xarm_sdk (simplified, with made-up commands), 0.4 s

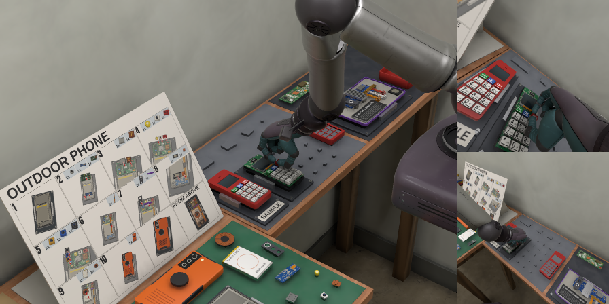R 483 46 33, 0 0 -100, 100 -3 0, 0, tips 17 36 106, 18 57 107, 7 45 64, -10 42 58, -21 41 52. Base. Camera -335 1189 1071, 52 -62 -58, -78 -63 -2
arm.set_servo_cartesian([482.5, 45.7, 32.6, 179.8, 0.1, 88.2])
arm.set_gripper_position(4)
arm.move_thumb(17.4, 35.6, 105.9)
arm.move_index(18.5, 57.2, 107.4)
arm.move_middle(6.5, 44.8, 64.5)
arm.move_ring(-9.7, 41.6, 57.8)
arm.move_little(-21.3, 40.9, 52.4)
base.move(0.0, 0.0, 0.0)

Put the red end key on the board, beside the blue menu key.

arm.set_servo_cartesian([482.4, 48.7, 33.9, 179.9, 0.2, 87.7])
arm.set_gripper_position(0)
arm.move_thumb(17.6, 38.9, 104.1)
arm.move_index(18.7, 54.6, 106.4)
arm.move_middle(6.5, 44.9, 64.5)
arm.move_ring(-9.9, 41.0, 58.4)
arm.move_little(-20.9, 40.9, 52.3)
base.move(0.1, 0.0, 0.0)
